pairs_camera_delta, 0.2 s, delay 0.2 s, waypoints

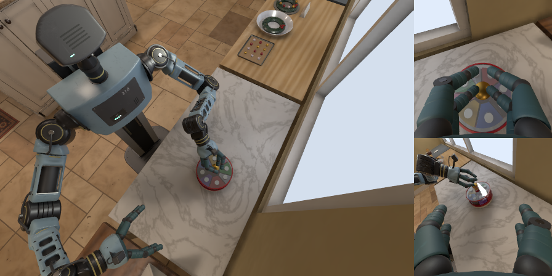R -188 284 581, 66 -28 70, 43 90 -5, 112, tips 19 -66 131, 19 66 131, -19 66 131, -19 -66 131. L 42 126 796, 42 81 40, -81 53 -24, 11, tips 19 14 131, 19 -14 131, -19 -14 131, -19 14 131. Base. Camera 946, 1 -39 -92

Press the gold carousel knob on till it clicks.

R: position x=+0 y=+0 z=+0 rotation rx=-0.1 ry=+0.0 rz=+0.0 | L: position x=+0 y=+2 z=+4 rotation rx=+0.2 ry=+0.0 rz=+0.1 grip=+1 thumb thumb_x=+0 thumb_y=+0 thumb_z=+0 index index_x=+0 index_y=+0 index_z=-1 middle middle_x=+0 middle_y=-1 middle_z=-1 ring ring_x=+0 ring_y=+0 ring_z=-1 | base forward=+0 left=+0 turn_left=+0.0
